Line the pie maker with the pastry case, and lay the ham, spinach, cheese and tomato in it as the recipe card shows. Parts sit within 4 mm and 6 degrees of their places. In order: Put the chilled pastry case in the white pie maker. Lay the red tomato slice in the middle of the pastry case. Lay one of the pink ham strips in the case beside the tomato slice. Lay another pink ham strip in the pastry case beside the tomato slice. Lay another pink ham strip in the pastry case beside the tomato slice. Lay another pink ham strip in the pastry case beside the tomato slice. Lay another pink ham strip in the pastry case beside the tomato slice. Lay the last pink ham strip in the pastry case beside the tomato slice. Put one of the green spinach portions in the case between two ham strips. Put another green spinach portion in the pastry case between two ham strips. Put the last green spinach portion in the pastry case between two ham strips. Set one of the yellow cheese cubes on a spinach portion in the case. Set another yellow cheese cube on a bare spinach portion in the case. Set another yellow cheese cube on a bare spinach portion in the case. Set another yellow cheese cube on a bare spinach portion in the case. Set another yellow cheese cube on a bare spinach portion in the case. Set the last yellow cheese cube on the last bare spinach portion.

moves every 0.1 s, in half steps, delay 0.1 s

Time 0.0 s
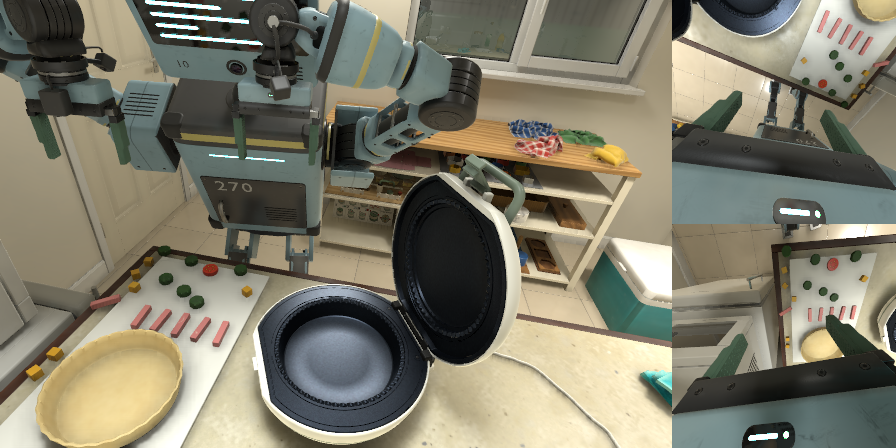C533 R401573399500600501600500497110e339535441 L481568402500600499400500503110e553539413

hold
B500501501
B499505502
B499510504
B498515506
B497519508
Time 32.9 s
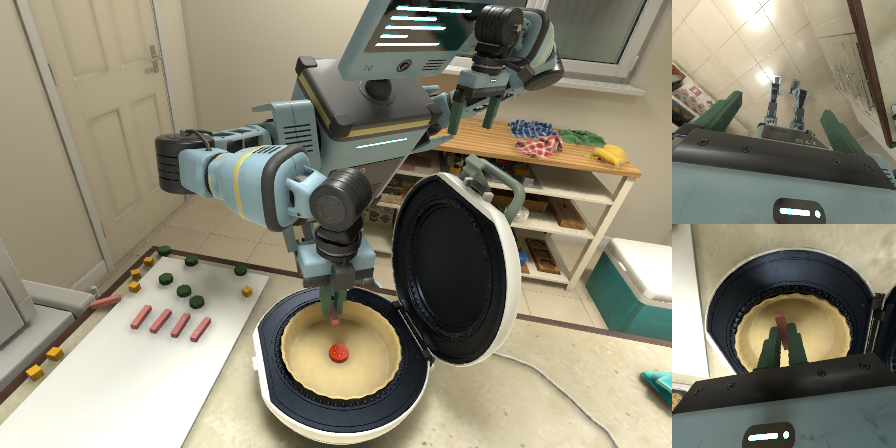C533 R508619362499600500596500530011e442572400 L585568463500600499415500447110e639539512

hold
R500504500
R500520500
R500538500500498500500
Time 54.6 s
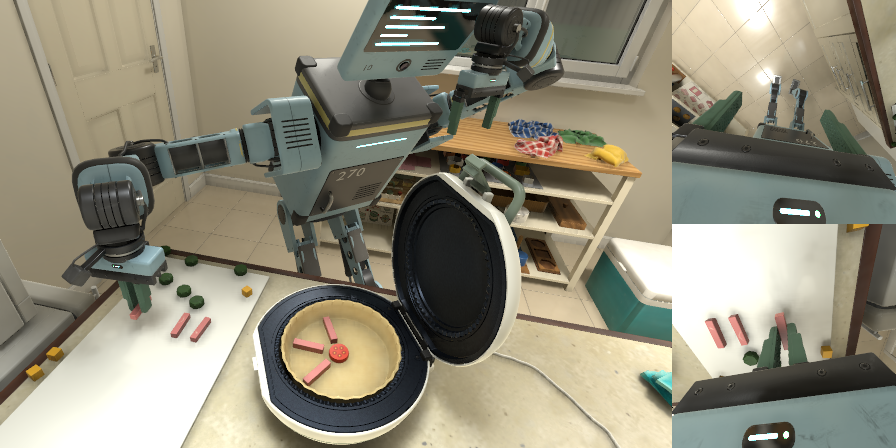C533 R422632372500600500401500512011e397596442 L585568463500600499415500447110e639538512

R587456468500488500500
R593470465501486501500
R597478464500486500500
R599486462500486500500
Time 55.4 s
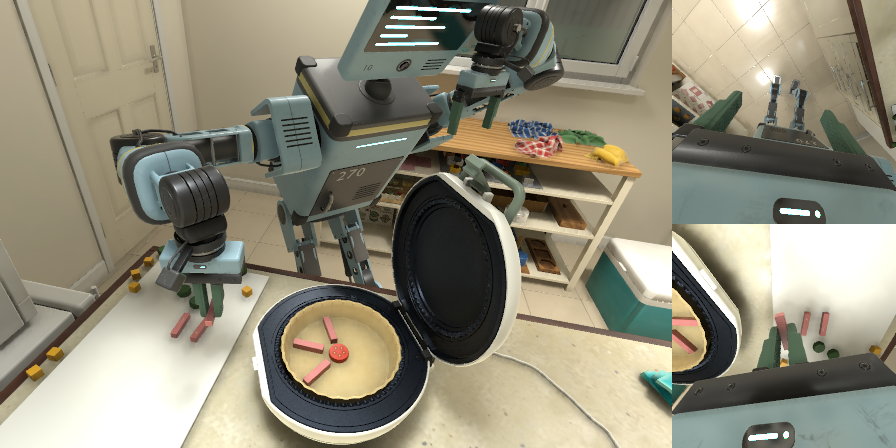C533 R461619357499600500400499493011e415579416 L585568463500600499415500447110e639538512

R599500465501484499500e573478448
R599498462499484499500
R599502462499486499500
R599500462500486500500
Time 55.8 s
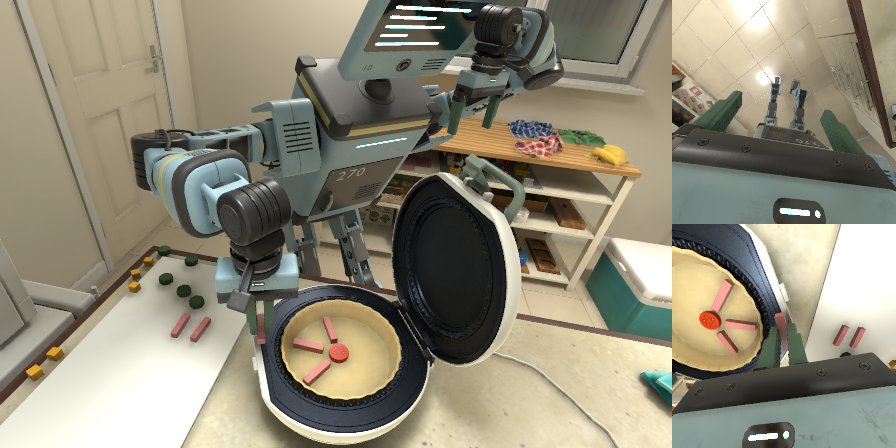C533 R483619349500600500402500482011e431574405 L585568463500600499415500447110e639538512

R597500464500486500500
R593500465497488500500
R589500467499492499500e594496475
R570500474500496500500e580502484
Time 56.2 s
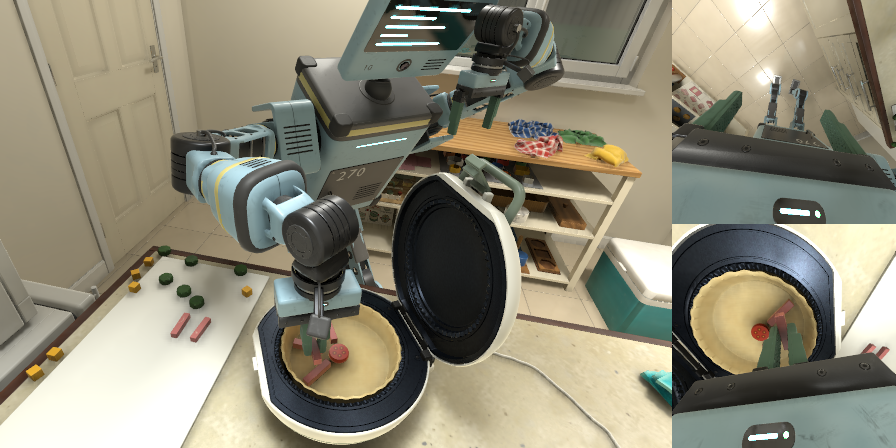C533 R504619341500600500404500472011e451570397 L585568462500600499415500447110e639538512

R549500481500498500500e559502491
R524498490e528502497
R508498497
hold
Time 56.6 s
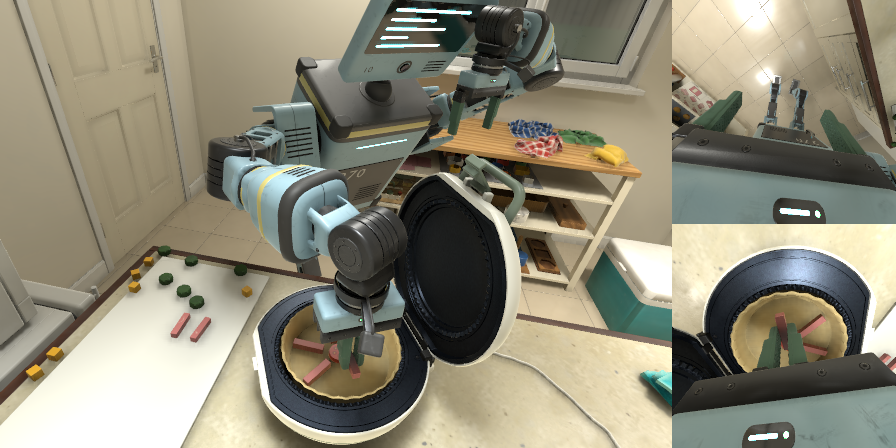C533 R515619337500600500405500470011e465571394 L585568463500600499415500447110e639539512

hold
R500520500
R501538499
R500544500
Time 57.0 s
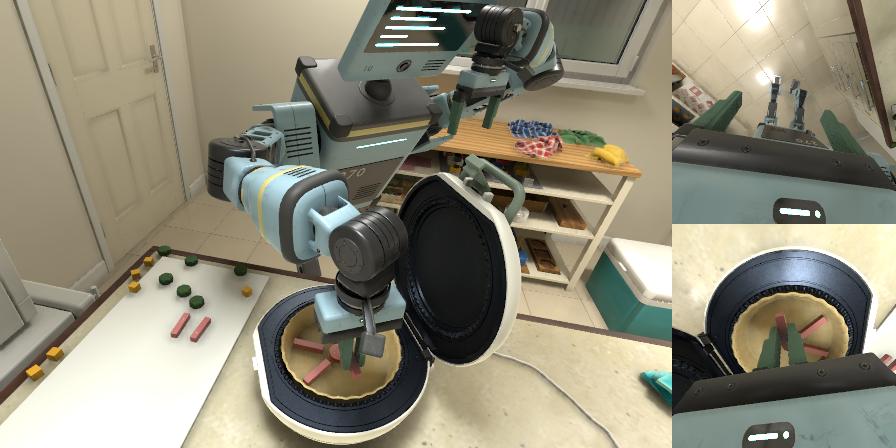C533 R516620337500600500405500470011e464571394 L585568463500600499415500447110e639539512

R500538500
R500530500
R500522500
R500514500
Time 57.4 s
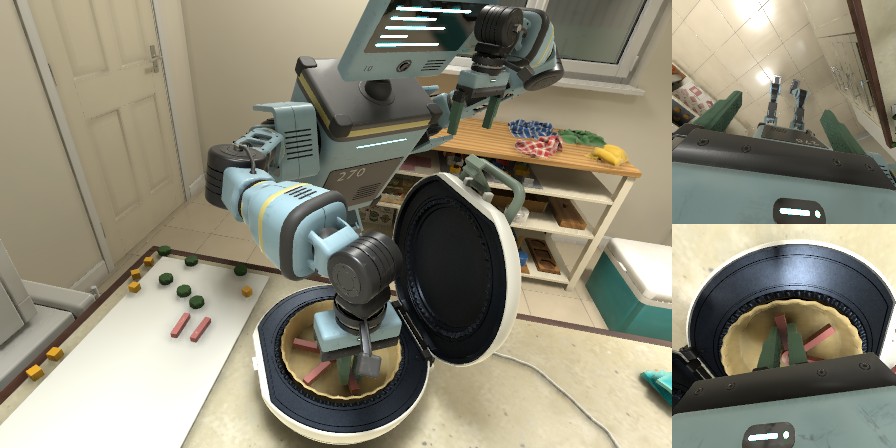C533 R516629337500600500405500470011e464574394 L585568463500600499415500447110e639539512

R500508500
hold
hold
R500502500500500500508
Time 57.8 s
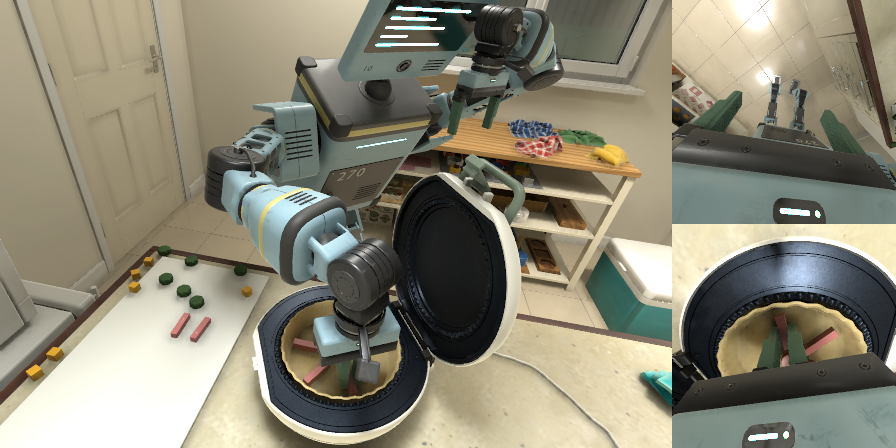C533 R516631337500600500405500470011e464575394 L585568463500600499415500447110e639539512

hold
hold
hold
R500484500
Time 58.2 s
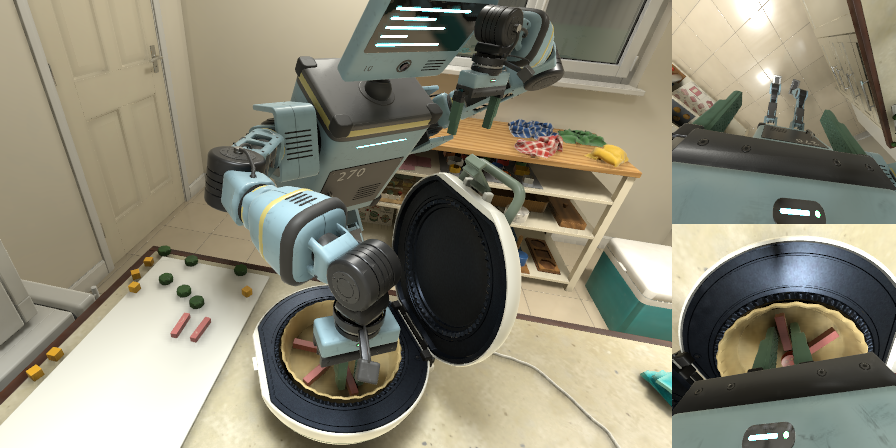C533 R516631337500600500405500470019e464575394 L585568463500600499415500447110e639539512

R496456501
R476442510500502500500e472480509
R438450526500504500500e429486515
R408470536500510500500e398496524
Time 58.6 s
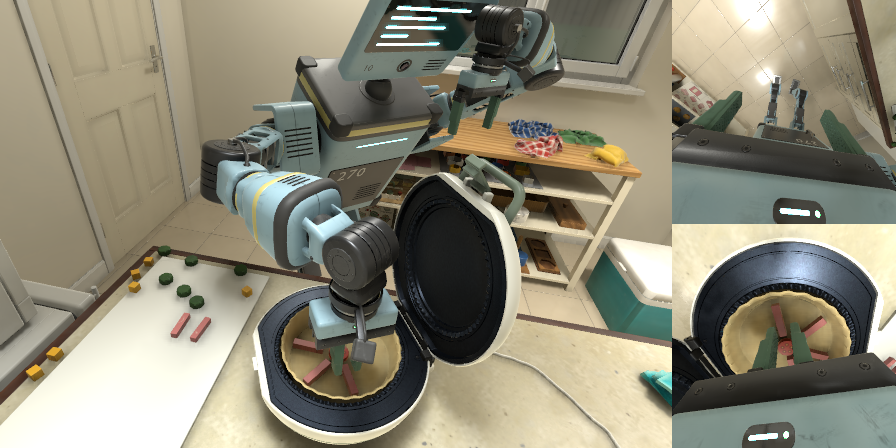C533 R512622339500600500404500471019e462572395 L585568463500600499415500447110e639539512

R397488542500516500500
R396496544500518500500
R397500542500520500500
R397502542501520501507
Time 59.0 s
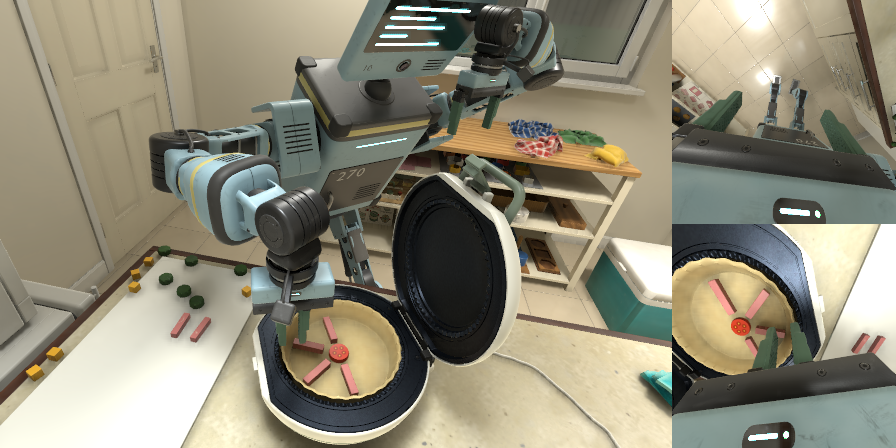C533 R490619348500600499402500482019e439572401 L585568463500600499415500447110e639539512

R396500544503520500500
R396502544503522500500
R396506544500522500500
R397512542500520500500
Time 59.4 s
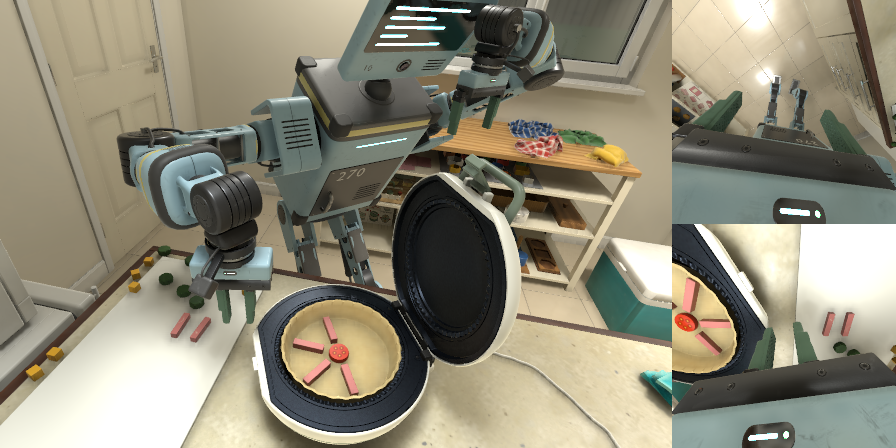C533 R468620357500600500400500498026e419577412 L585568463500600499415500447110e639539512

R397518542501520501500
R403528539501518501500
R411544536501516501500
R434552528500512500500e464534551
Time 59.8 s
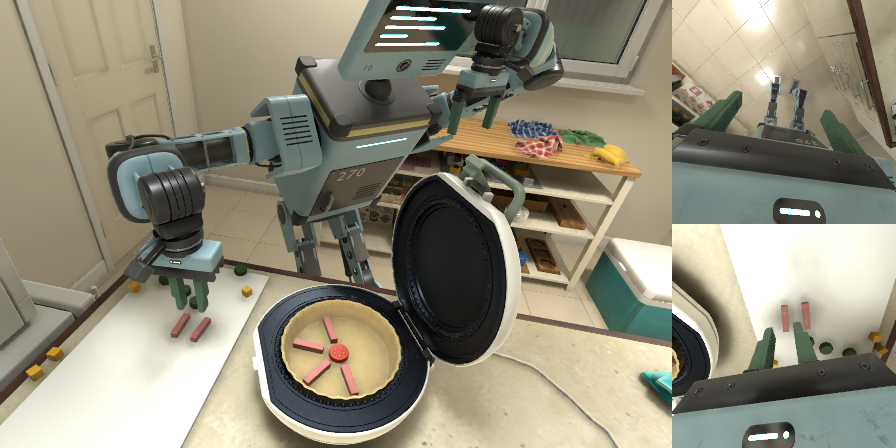C533 R446625366500600500401500512026e405587426 L585568463500600499415500447110e639539512

R462552516500506500500e478514534
R485538507e490506518
R496518501
hold
